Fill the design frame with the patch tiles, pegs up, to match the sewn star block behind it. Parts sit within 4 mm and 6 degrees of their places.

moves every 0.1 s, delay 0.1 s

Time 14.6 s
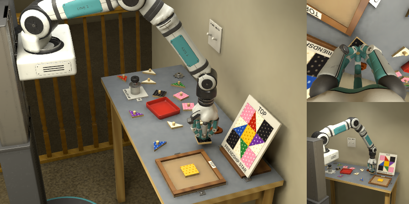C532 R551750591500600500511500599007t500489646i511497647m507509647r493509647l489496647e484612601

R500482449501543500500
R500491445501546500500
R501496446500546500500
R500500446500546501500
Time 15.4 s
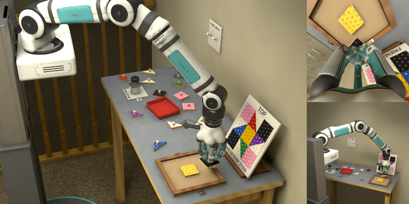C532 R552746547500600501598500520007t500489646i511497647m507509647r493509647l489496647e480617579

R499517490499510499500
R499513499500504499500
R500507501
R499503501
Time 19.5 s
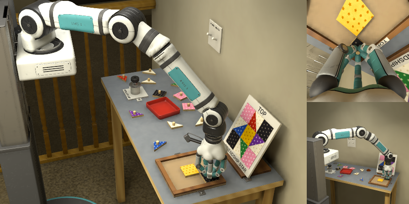C532 R552757542500600500600500510011t500487647i513496647m508510647r492511647l488496647e480630575

R498487500t500495500i506498500m505507500r497504500l492498500
R499479502499499498500t500492500i508498500m505507500r495507500l491497500
R498476505498499497500t500491501i509497501m505507501r494508501l491497501
R498476509498498495500t500494500
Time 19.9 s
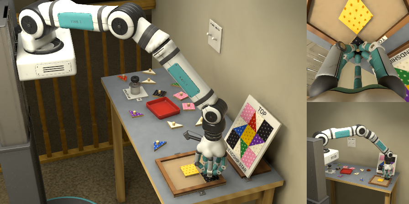C532 R552753542501600500599499511022t500481646i518494646m512516646r489515646l481494646e480625575

R497478514497498493500l497499500
R496480518496497492500r499501500
R496483522496497491500t500499500m500501500
R496487524497497490500
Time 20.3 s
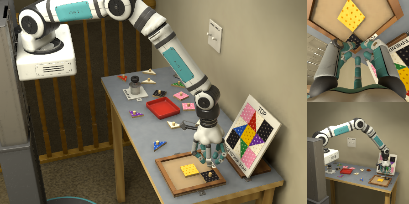C532 R552744547511599495598490515034t500475646i524492647m515520647r485521647l476492646e477610579

R496489527496497490500
R495491529496496488500
R494493531496496487500
R494495533495496486500
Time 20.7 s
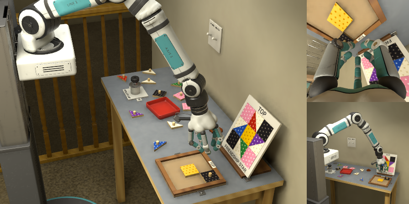C532 R551739559528596491595475521035t500474646i524492647m515521647r485521647l476492646e475598585

R495496536495495484500
R494497539496494483500
R494498541496494483500
R494499546497492483500
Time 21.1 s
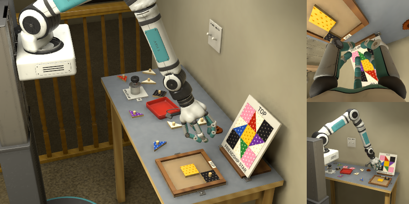C532 R549737574549586487585456530035t500474646i524492647m515521647r485521647l476492646e473593593

R493500550498491483500
R493500557500490487500
R493499563501489494500
R494499564502489503500
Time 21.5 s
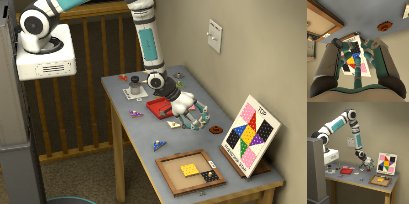C532 R547737592567573491570441540035t500474646i524492647m515521647r485521647l476492646e476594604

R495498561502489512500
R496498555501490517500
R496497548500492519500
R497498543500493520500
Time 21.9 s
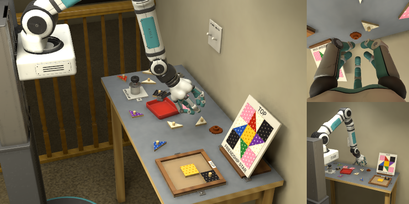C532 R544737623559581504569448551035t500474646i524492647m515521647r485521647l476492646e474590618

R498499541499493520500
R498501541498494519500
R497502542497494519500
R496505542497494518500
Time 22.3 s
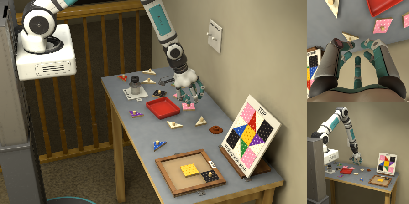C532 R543738641532594506576470558035t500474646i525492647m515521647r485521647l476492646e473590627

R496509539497495516500
R497514533497496513500
R498517525497497510500
R499518515498498508500
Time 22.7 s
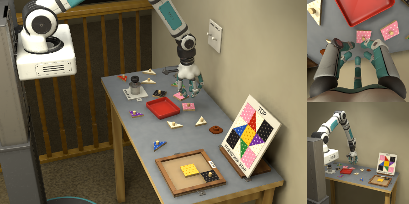C532 R541742659509600502575492565035t500474646i525492647m515521647r485521647l476492646e475599637

R499517507499498505500
R499514502
R499510500500499501500
R499505499
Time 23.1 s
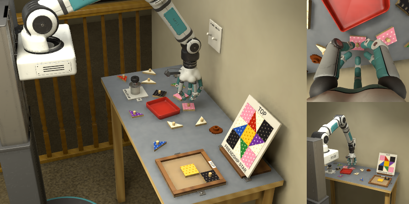C532 R540750663500600500574500567035t500474646i525492647m515521647r485521647l476492646e478609640

hold
hold
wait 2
R500499498
R500499497
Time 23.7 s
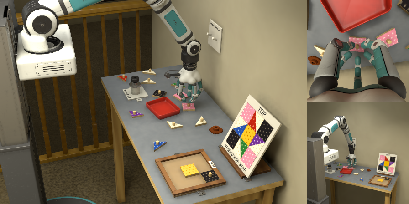C532 R540751663500600500574500568035t500474646i525492647m515521647r485521647l476492646e479610641

hold
hold
hold
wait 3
R500506499t500503500i496502499m498497500r502497500l503501500
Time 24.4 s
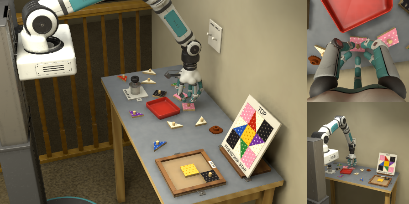C532 R540751663500600500574500568035t500474646i524492647m515521647r485521647l476492646e479610640

R500514499t500505500i494502499m497495500r503496500l504501500
R499517499r503496500l504501500
R499514499t500505500i495501500m497495500r503496500l504501500
R499508499t500505500i496501500m496495500r503496500l504501500
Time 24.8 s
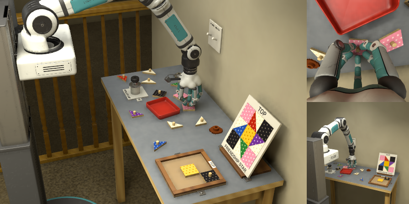C532 R541756663500600500574500568027t500479647i520494646m513517647r487518647l479493646e480614641

R500503499t500505500i496501500m496495500r503496500l504501500
Rt500505500i495502500m496495499r503495499l505501500
Rt500505500m496495499r503495499l505502500
Rt500505500i495502500m496495500r503496500l505502500
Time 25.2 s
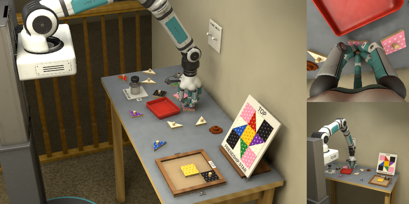C532 R541759663500600500574500568013t500485647i515495647m508511647r491512647l484494647e481616641

Rt500505500i495502500m497496500r503496500l505502500
Rt500500499i495502500m500500499r503496500l505502500
Ri494502499r500500499l501500499
R499500499t500504498i496501498m497495497r503497498l504501498
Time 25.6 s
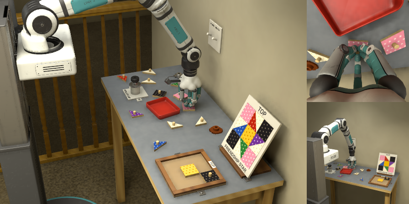C532 R541759663500600500574500568009t500487647i512496648m507510648r492510648l487496648e481616641

Rt500509496i491503494m493490494r506492494l509503494
Rt500512495i486505490m490485491r510487491l515505491
Rt500513493i484505489m489485489r511485489l517505489
Rm489485490l517505490
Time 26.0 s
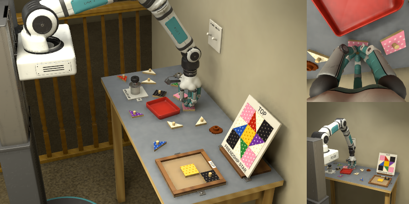C532 R541759663500600500574500568007t500488647i510497647m506509647r493510647l488496647e481616641

hold
Rr510486490l516505490
R499498499
R499490499
R499480498500501500500
R501467496500504499500i486505491m489485489
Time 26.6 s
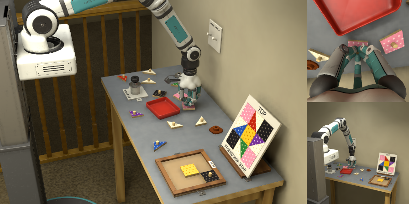C532 R541756663500600500574500568006t500489647i510497647m506508647r493509647l488496647e480615641

R503458490500506500500
R510452478500509500500
R516452465500511500500
R520459453500512501500
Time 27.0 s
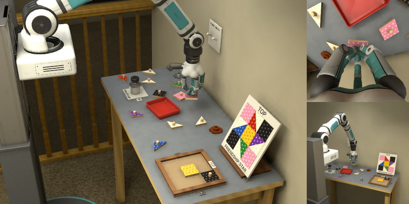C532 R544738657501600500581500559006t500489647i510497647m506508647r493509647l488496647e477603637

R523468445500513501500
R523477440500514500500
R521483438500515500500
R518489437500516500500
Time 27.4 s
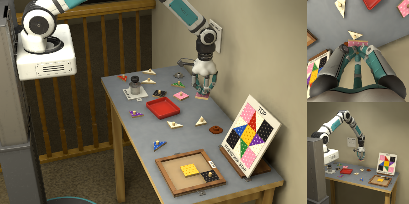C532 R554726633500600500591500542006t500489647i510497647m506508647r493509647l488496647e477596624

R514493435500516500500t500513493i487504492m489485488
R508496433500517500500
R503497433499518500500
R496499433499518500500
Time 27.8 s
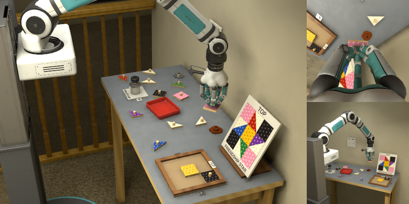C532 R559723604500600501598500517006t500489647i510497647m506508647r493509647l488496647e479598610

R489499434499518499500
R481500436500517499500
R476500438500517500500
R471503440499516500500
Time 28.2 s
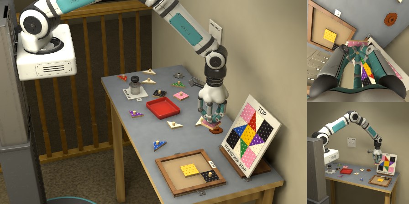C532 R554724576500600501600500491006t500489647i510497647m506508647r493509647l488496647e477597595

R467506443499515500500
R463511446500515500500
R462516448500514500500
R462525452499513500500t500514492i488504493m488484488l516504491
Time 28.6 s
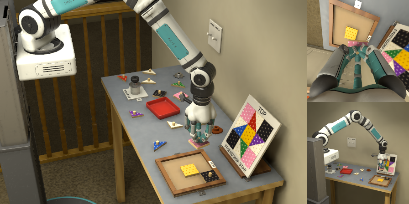C532 R540728551501600501595500468006t500489647i510497647m506508647r493509647l488496647e472595582

R465533458499512500500
R474538469500510501500
R483539480500508500500
R491534491499505500500
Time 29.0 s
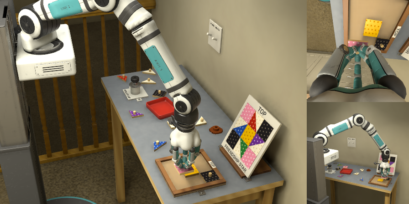C532 R527743534500600501588501453006t500489647i510496647m506508647r493509647l488496647e469602570

R496524498499503500500
R498515501
R499508501
R499503500
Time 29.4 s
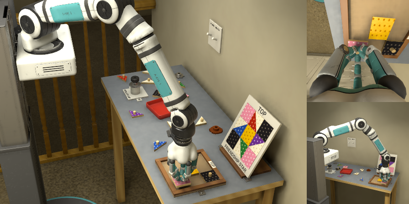C532 R526753533500600500586500449006t500489647i510496647m506508647r493509647l488496647e471610567

hold
hold
Rt499514491m488483486l516505490
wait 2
R499499502
R499499503i489504494r509487491l515505491
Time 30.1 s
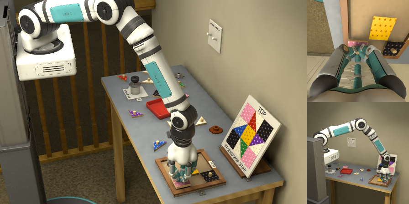C532 R526754533500600500586500449006t500489647i510496647m505508647r493509647l488496647e472611567

hold
R498498501
hold
hold
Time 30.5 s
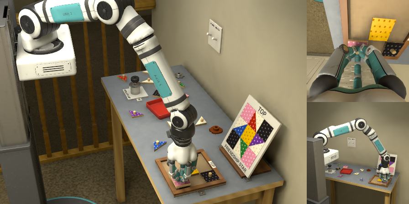C532 R526753533500600500586500449006t500489647i510496647m505508647r493509647l488496647e472611567

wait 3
R500500501500499500500
R501501501500498500500
R500502501500498500500
R499503501
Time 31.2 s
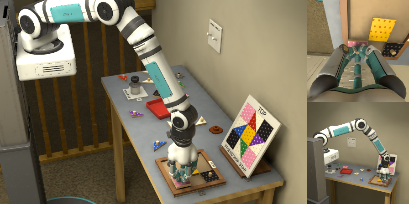C532 R526754533500600500587500451006t500489647i510496647m505508647r493509647l488496647e472612567

R499504500
R499504500
R499503499t499515491i489505493m488482486
R498502499
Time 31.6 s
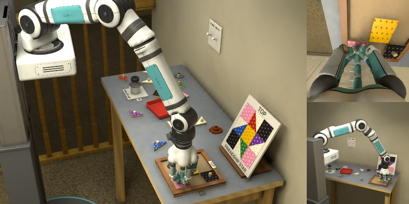C532 R526756533500600500587500451006t500489647i510496647m505508647r493509647l488496647e472613567

hold
hold
hold
R499500500t500508496i494502497m494490494r505493496l508502496
Rt500499500i500500501m500499500r500499500l501500500
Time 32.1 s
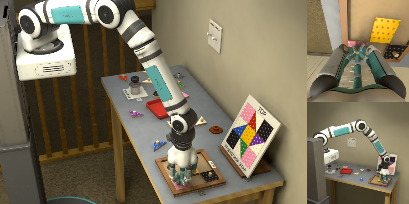C532 R526757533500600500587500451006t500489647i510496647m505508647r493509647l488496647e472614566

R499500500i501500500m500501500r500501500l499500500
Rm500501500r499501500
Rt500500499i501500499m500501499l499500499
Rt500499499m500501499r499501499
Rt500496499i504499499m502504499r498503499l496499499
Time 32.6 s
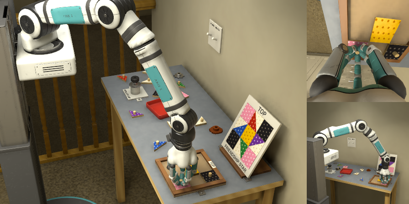C532 R526757533500600500587500451010t500486647i512496648m507510648r492510648l487495647e472614566

Rt500499500i501499500m501501500r500501500l499500500
R499492501t500497500i505498500m503504500r498503500l496499500
R499483502499500499500t500495500i507498500m505506500r497505500l495498500
R499475505498499497500t500491500i509497500m506508500r495507500l492497500
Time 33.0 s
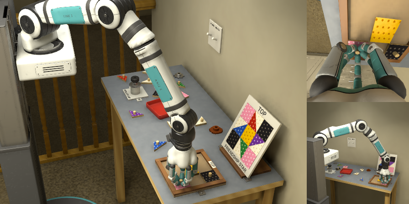C532 R526756533500600500587500451015t500484647i514495647m508512647r491512647l484495647e472614566

R501470509497497496500t500492500i508498500m506507500r495507500l493498500
R503470519496496494500
R506473530495496491500m502502500
R508478538495495489500
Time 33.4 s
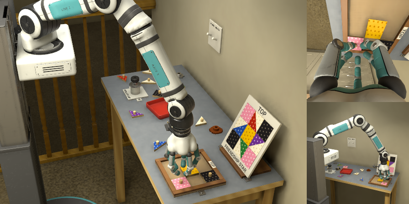C532 R527746535505600497588494454032t500475646i522493647m514519647r486519647l477493646e469601571

R509484543494494487500
R509489547494494485500
R509493550494493484500
R509496550495493483500
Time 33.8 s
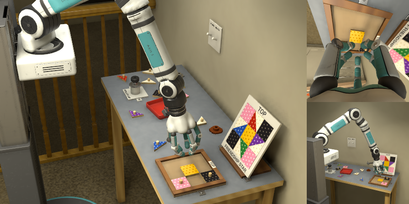C532 R531738552523597489589475462035t500474646i524492647m515520647r485520647l476492647e468590582

R509498551496493482500
R509499554496492482500
R508500555497490482500
R507500558499489482500
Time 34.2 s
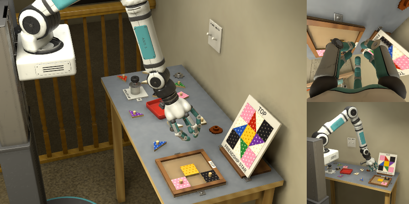C532 R537737577551585486582447476035t500474646i524492647m515520647r485520647l476492647e470588594

R506500562500489484500
R505500565501488489500
R504500565502488495500
R502499565502488503500
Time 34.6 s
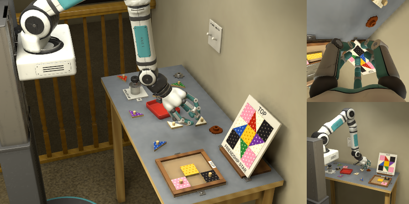C532 R540737604569572496571431489035t500474646i524492647m515520647r485520647l476492647e475592608

R501498565502488510500
R500497562501489515500
R498498557499490517500
R497498553498491518500
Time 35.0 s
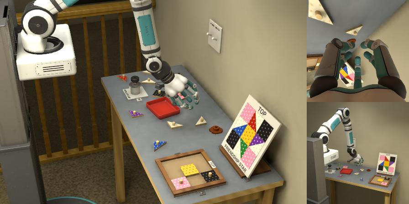C532 R540737633560580508580440500035t500474646i524492647m515520647r485520647l476492647e473589623

R496499550498491518500
R496499549497492518500
R495499548496493517500
R494501548495494516500
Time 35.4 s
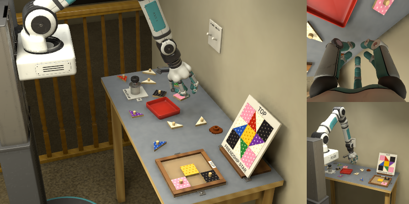C532 R538737655536593511592463513035t500474646i524492647m515520647r485520647l476492647e470589634

R493504547495494515500
R493507543496494514500
R494511539496495512500
R495515531496496509500
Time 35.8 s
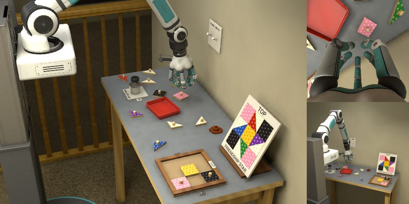C532 R535739676513599505596486524035t500474646i524492647m515520647r485520647l476492647e470596645

R496519524497497507500
R497519514498498505500
R498517506499498503500
R499512501
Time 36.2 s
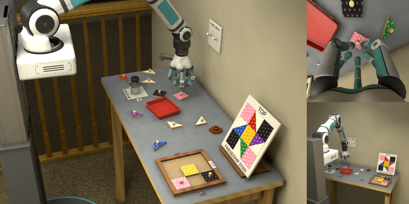C532 R533747687501600500596499529035t500474646i524492647m515520647r485520647l476492647e473609653

R499508499
R499504499
hold
hold
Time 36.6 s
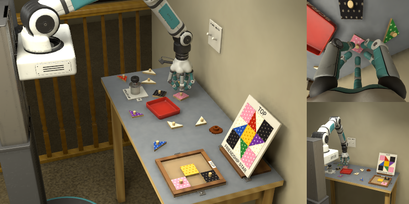C532 R533751687500600500595500530035t500474646i524492647m515520647r485520647l476492647e474612654

hold
hold
R500499498
R500499497
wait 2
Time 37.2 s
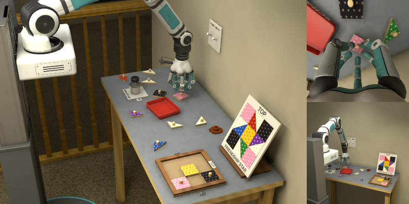C532 R533751687500600500595500530035t500474646i524492647m515520647r485520647l476492647e474613653

hold
R499499498
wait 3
R499506499t500503500i496501500m498497500r502497500l503501500
R499513499t500505500i494502500m497496500r503496500l505501500
R499516499m497496500r503496500
